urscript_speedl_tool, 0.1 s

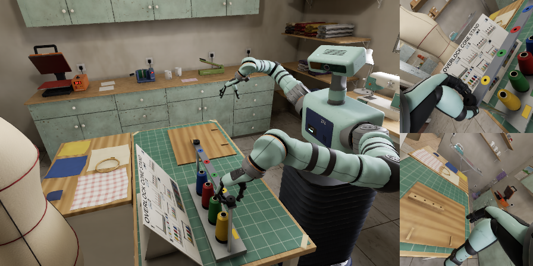R 153 465 1267, 0 100 1, -97 0 24, 81, tips 13 -10 103, 18 89 104, 3 90 105. L 70 488 490, 1 100 0, 100 -1 2, 28, tips 13 -20 104, 19 -60 105, 6 -61 105. Base. Camera 1607, -2 48 88, 100 4 0

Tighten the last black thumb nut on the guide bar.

speedl(in_tool([0.000, 0.000, 0.000, 0.00, 0.00, 0.00]), a=5) # right
rq_move(0) # right
set_thumb([0.000, 0.000, 0.000]) # right
set_index([0.000, 0.000, 0.000]) # right
set_middle([0.000, 0.000, 0.000]) # right
speedl(in_tool([0.003, 0.003, 0.007, -0.03, 0.03, -2.06]), a=5) # left
rq_move(158) # left
set_thumb([0.000, 0.012, -0.003]) # left
set_index([0.000, 0.000, 0.000]) # left
set_middle([0.000, 0.000, 0.000]) # left
set_base([0.000, 0.000, 0.00])
